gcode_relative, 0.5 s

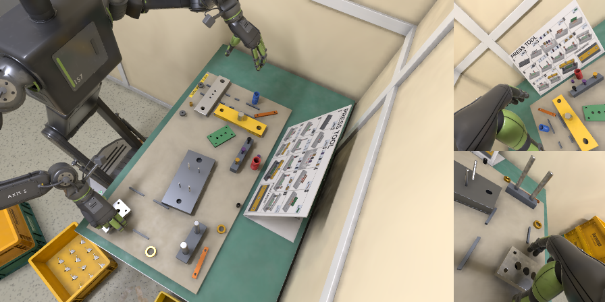R 332 -310 37, 0 0 -100, 97 -25 0, 82, tips 15 -2 124, 23 96 126, 6 95 125, -10 40 66, -21 39 59. L 487 290 293, 0 0 -100, -100 0 0, 96, tips 15 12 123, 21 -106 124, 4 -106 125, -13 -107 122, -28 -104 102. Base. Camera 719 -380 972, -16 44 -88, 89 46 7

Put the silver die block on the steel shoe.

T1 G91 G1 X0.0 Y0.0 Z0.0 A0.0 B0.0 C0.0 S48.1
T1 M100 (thumb) 0.1 17.9 0.1
T1 M100 (index) 0.0 -18.0 0.0
T1 M100 (middle) -0.1 -16.7 0.0
